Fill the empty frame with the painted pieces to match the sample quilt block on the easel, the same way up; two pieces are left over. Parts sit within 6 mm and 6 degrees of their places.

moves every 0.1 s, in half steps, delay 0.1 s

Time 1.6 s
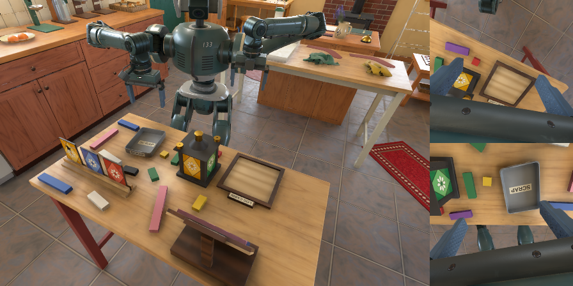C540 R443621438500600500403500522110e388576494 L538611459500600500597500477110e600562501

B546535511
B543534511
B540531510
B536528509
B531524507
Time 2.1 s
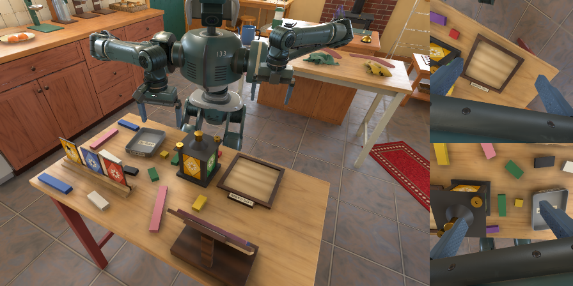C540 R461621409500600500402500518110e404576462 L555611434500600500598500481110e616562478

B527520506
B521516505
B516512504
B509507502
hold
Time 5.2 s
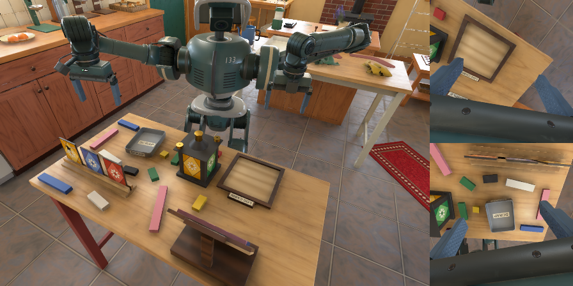C540 R412604414500600500401500516110e382577478 L563611421500600500599500483110e625562465

L513502498499492504500e512510513
L515502499500490506500e515512518
L517502500499488510500e518520521
L520504499498486512500e522530523
L522508499500484513500e522534523
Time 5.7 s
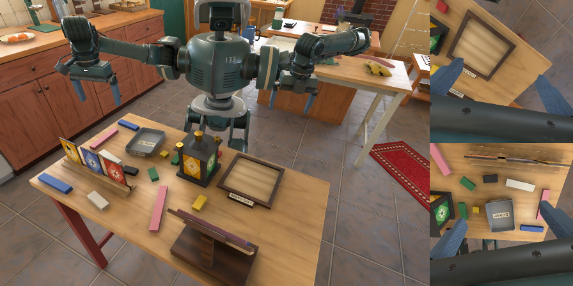C540 R412604414500600500401500517110e382576478 L568612421493600498600507493110e629566469

L520510499501484515500e522538523
L517512500500484517500e522546521
L513514500500484517500e524554517
L507518498501486520500e521558512
L499522497503488522500e518562509
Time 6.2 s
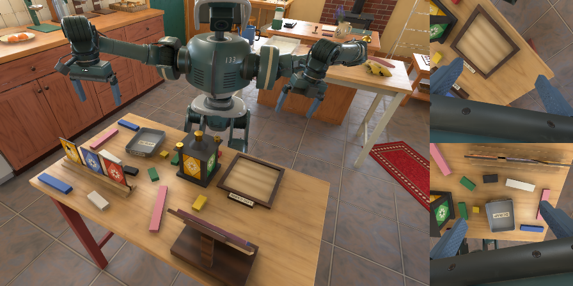C540 R412604414500600500401500516110e382577478 L572615421478597497597522508110e635578474

L491522497505490523500e515566501
L480522497505494523500e510570491
L470522496505498523500e505574480
Re500500500 L457522495506502524500e497574471
L448520496506504524500e489570460
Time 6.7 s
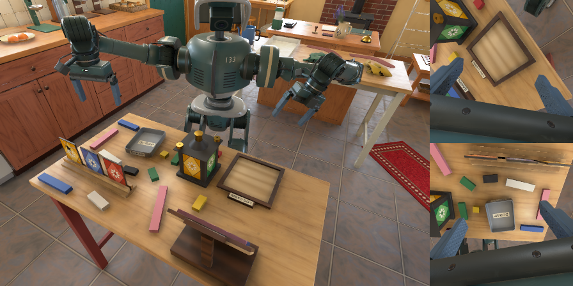C540 R412604414500600500401500516110e382576478 L567621420457590499589543515110e638597473

L434514495505510521500e482566445
L426512499504514518500e473556437
L420504503504518514500e469544432
L416502508503520510500e464532428
L415498512502522505500e457520423
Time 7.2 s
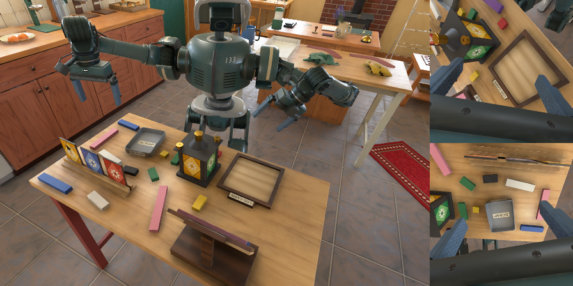C540 R412604414500600500401500517110e382577478 L548624420443582510582556507110e633614458

L414498520501524503500e451508423
L418496526499526497500e448494424
L422496529496526494500e445480427
L429500532493524489500e438472429
L437504533490524486500e438464435
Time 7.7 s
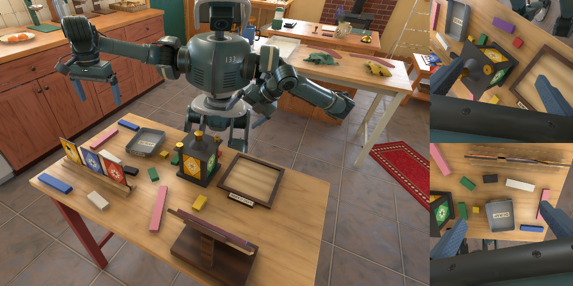C540 R412604414500600500401500516110e382576478 L525624427449583522583555487110e618614436

L446506534489522483500e439450444
L454508533488520481500e438442453
Re499494502 L462512529487518478500e442440460
L472516526487516478500e443438469
L480516520487514478500e447442477
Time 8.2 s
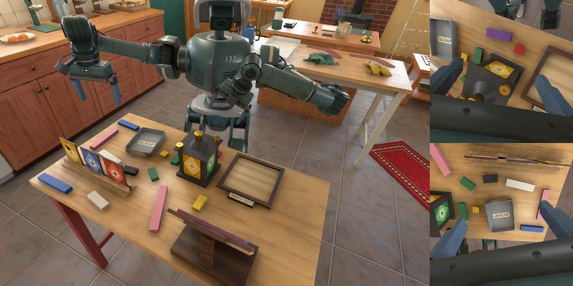C540 R412604414500600500401500517110e382576478 L512627435469593520587536465110e601600422

L486514514485512478500e451442483
L492516510484508479500e457446489
L495516507485506482500e462450495
L499514504487506483500e465454498
L501512503488506485500e470460500
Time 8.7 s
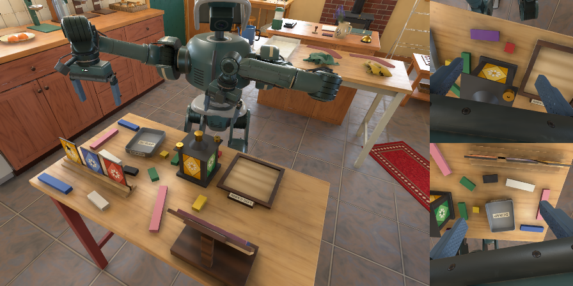C540 R412604414500600500401500517110e382576478 L509631439490599508588513454110e588585417

L502510501489504488500e476466502
L503508499493502491500e480474503
L503504499494500494500e489482502
L501502498497500497500
L500502500499500497500
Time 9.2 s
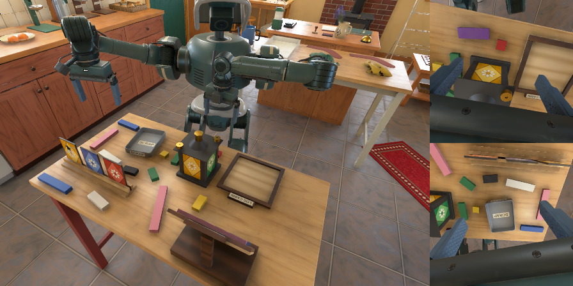C540 R412604414500600500401500516110e382576478 L509633439499600500587501451110e582577418

hold
hold
L500524500497500503460
L499552497492500504460
L499578497489500507460
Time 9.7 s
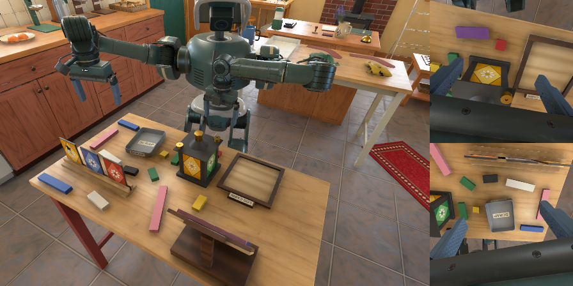C540 R412604415500600500401500516110e382576478 L509637439499600498587500451105e581577418

L497594497488502509460e496540488
L497602497486502510460
L497600497486500510463
L497588497488500509500
L499570497489500507500
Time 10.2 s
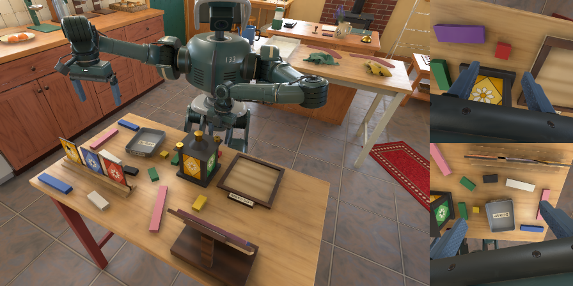C540 R412604414500600500401500517110e382576478 L509663438492599486587501451060e579589414

L499538497
L500512500
hold
hold
L501506498
L501514498500502500500
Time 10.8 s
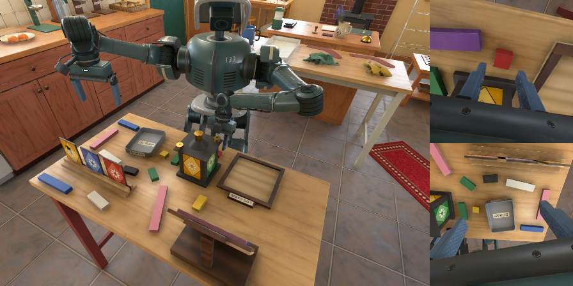C540 R412604414500600500401500517110e382576478 L508670438490598483587501451046e578596413

L501522498
L500526500
L500526500
L500524500
L500516500
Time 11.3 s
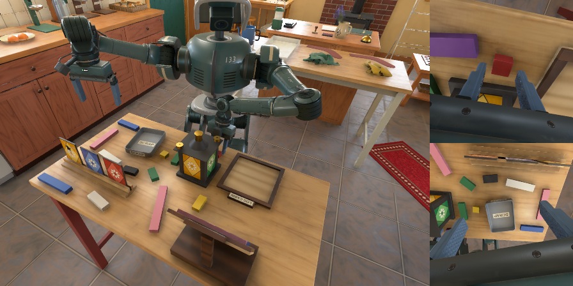C540 R412604414500600500401500517110e382576478 L509676437489598483587500450046e578600413

L500508500
L500504500
hold
hold
L500500500498500499460
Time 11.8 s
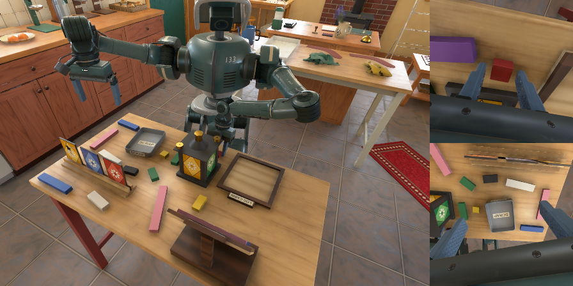C540 R412604414500600500401500517110e382576478 L509679437489598483586500450046e577601413

L500500500498500499460
L500500500500500500460
hold
hold
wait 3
L500474500
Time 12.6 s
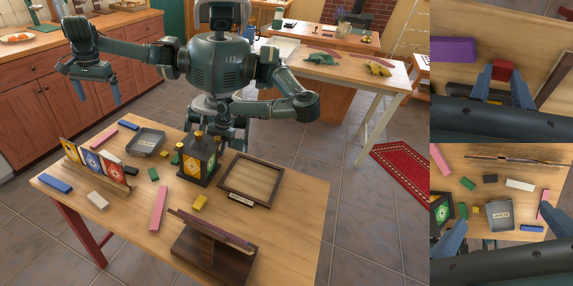C540 R412604414500600500401500516110e382576478 L509679437490598482586500450028e577601413

L503444499
L508420494e517438510
L513404488498500499500
L521398482498498499500
L527400478
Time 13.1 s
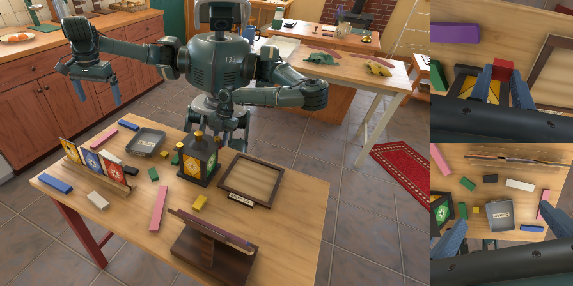C540 R412604414500600500401500517110e382576478 L510662436489598482587500450028e582589415

L533404472500498500500
L540412465
L555442454
L568478441500498500500
L571520438
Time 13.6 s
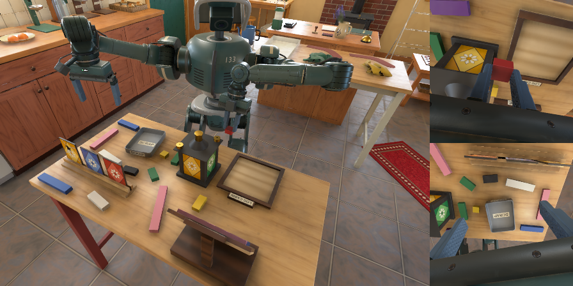C540 R412604415500600500401500517110e382576478 L521638427489598481587500451028e600580425

L567554443498498499500e564542540
L559572449498498499500
L555578454
L551582457500498500500
L549582458
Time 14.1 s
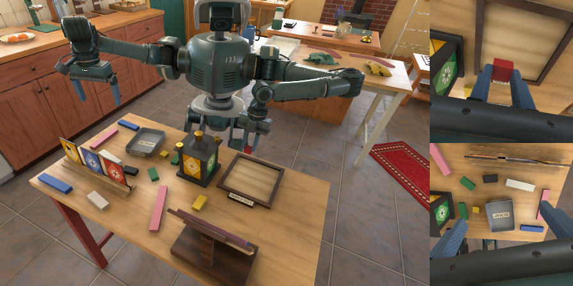C540 R412604414500600500401500517110e382576478 L538652412490598481588500452028e618591435

L537576468500498500500
L524564481
L512538489498498499500
hold
L500500500
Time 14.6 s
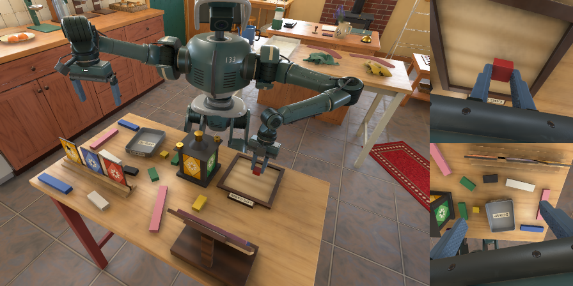C540 R412604414500600500401500517110e382576478 L547670405490598481589500454028e622600439

hold
hold
L503502503
L506504506
L504508506
L501512503
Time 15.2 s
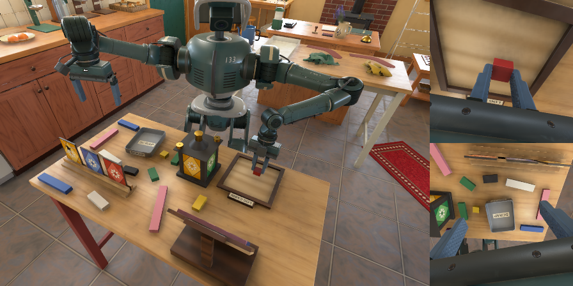C540 R412604414500600500401500517110e382576478 L548671405490598480589499454028e623600440

L500518500
L500520500e495502496
L500518500e493500495
L498514499
L498510499
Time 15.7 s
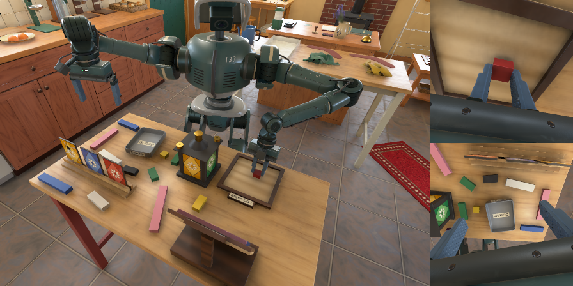C540 R412604414500600500401500516110e382576478 L548675406491598480589499454028e622601439

L500506500
L502504501
hold
hold
hold
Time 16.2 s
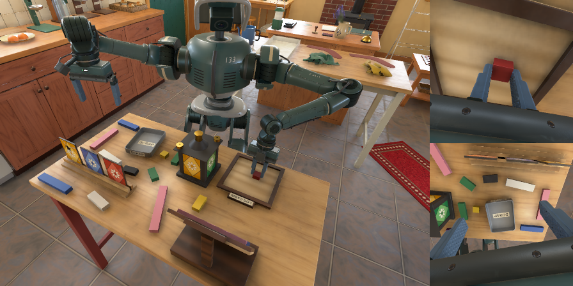C540 R412604414500600500401500517110e382576478 L548677405490598480589499454028e622602439

L500500500500500500510
L500500500500500500508
hold
hold
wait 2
L497476503500496500500
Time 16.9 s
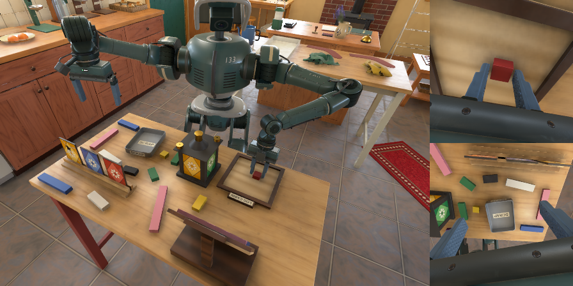C540 R412604414500600500401500516110e382576478 L548677405490598480589499454036e622602439

L492450510500490500510
L475438529503478499500
L454440552505468498500
L441448564505464498500
L435460568504464499500e430470441
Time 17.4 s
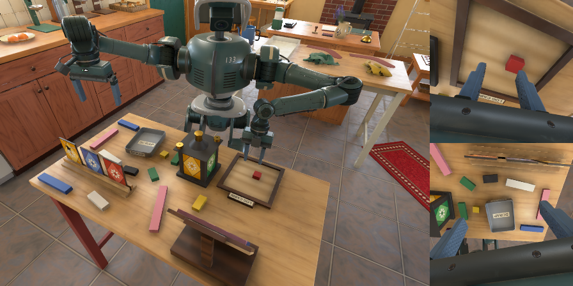C540 R412604414500600500401500517110e382576478 L541663414495598481596500471046e619597435

L430470571506462500500
L426476571506462500500
L423482568506462500500
L418486564506462502500
L415490559506462502500
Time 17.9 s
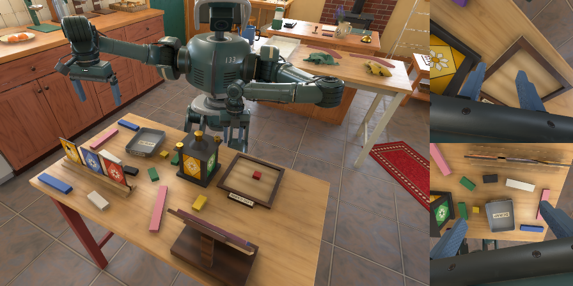C540 R412604414500600500401500517110e382576478 L521656433501599485600500506046e594591419

L410492555506464502500e374490472
L406496549506464502500e376492484
L404500544505462504500
L401504535505462504500
L396508523505464504500
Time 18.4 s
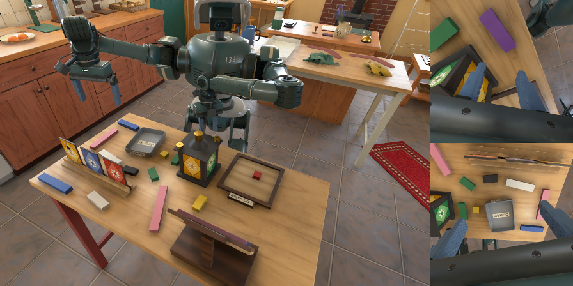C540 R412604414500600500401500517110e382576478 L495655447504599491591500540046e559589412

L396512505505464504500
L396516493504464506500
L398520476504462506500
L403524461504464506500
L412532449504464506500
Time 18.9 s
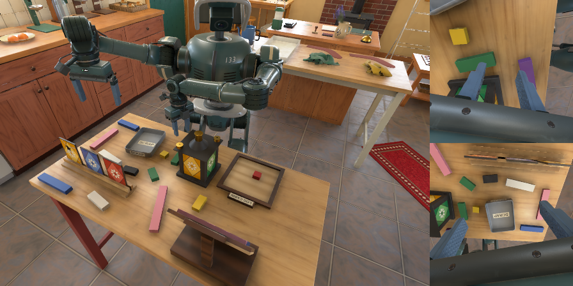C540 R412604414500600500401500517110e382576478 L467659446503600497572500569046e535594417

L421538442502464505500
L442546448501468504500
L463548461500474506500
L483532477499486504500
L497512490499496502500
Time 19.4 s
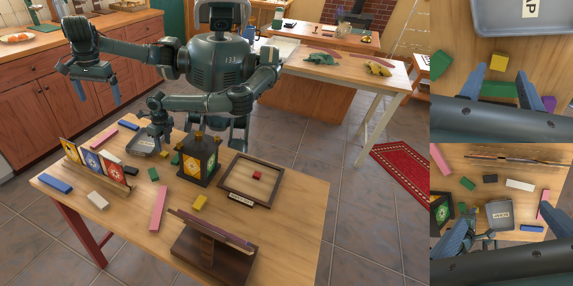C540 R412604414500600500401500516110e382576478 L451670435500600500549500587046e524603421

L501502496
hold
L501502498
L503506499500502500500
L503514499500504500500
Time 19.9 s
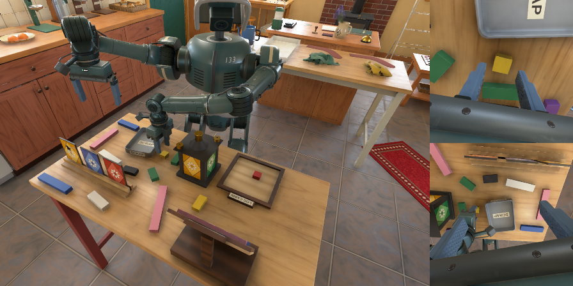C540 R412604414500600500401500516110e382576478 L451671434500600500549500587046e524604422

L503520499500504500500
L502524501500504500500
L500526500
L501524498
L501518498
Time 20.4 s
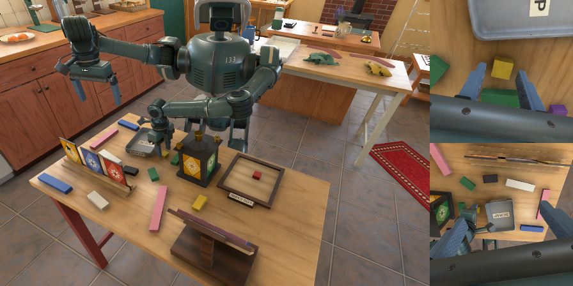C540 R412604414500600500401500517110e382576478 L451677434500600500552500586046e524606422

L500510500
hold
hold
L500500500500500500460
L500500500500500500460
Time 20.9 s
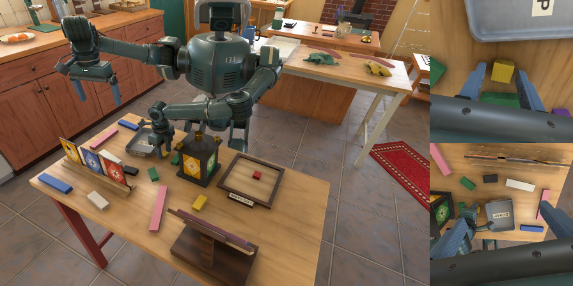C540 R412604414500600500401500517110e382576478 L451679434500600500552500586045e524608422

L500500500500500500460
hold
hold
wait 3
L501474503
L507448509
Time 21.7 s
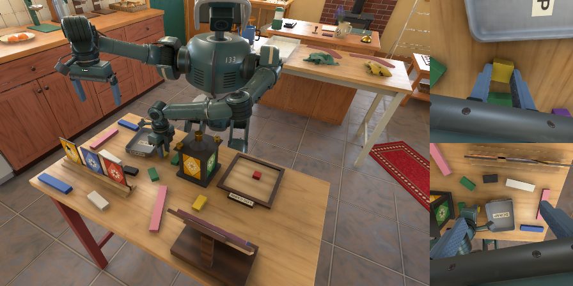C540 R412604414500600500401500517110e382576478 L451679434500600500552500586028e524608422

L529434527
L550432545500498500500
L566436553
L577446553
L588456544501498498500
